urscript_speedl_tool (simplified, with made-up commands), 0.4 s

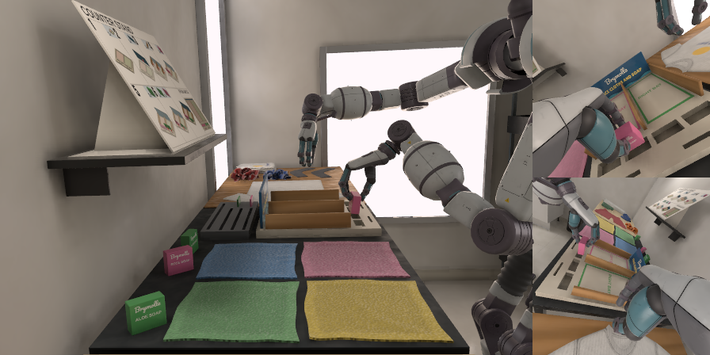R 168 256 1726, -1 100 1, -40 0 -92, 25, tips 21 35 153, 30 81 155, 6 81 155. L 292 332 1409, -18 98 0, 98 18 -5, 22, tips 22 -36 153, 30 -77 154, 5 -78 155. Base. Camera 434, -1 18 98, 100 4 0

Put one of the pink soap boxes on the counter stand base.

right: speedl(in_tool([0.000, 0.000, 0.000, 0.00, 0.00, 0.00]), a=5)
right: rq_move(202)
right: set_thumb([0.000, 0.000, 0.000])
right: set_index([0.000, 0.000, 0.000])
right: set_middle([0.000, 0.000, 0.000])
left: speedl(in_tool([0.003, 0.003, 0.008, -0.06, -0.02, 0.00]), a=5)
left: rq_move(239)
left: set_thumb([0.000, 0.000, 0.000])
left: set_index([0.000, 0.000, 0.000])
left: set_middle([0.000, 0.000, 0.000])
set_base([0.000, 0.000, 0.000])
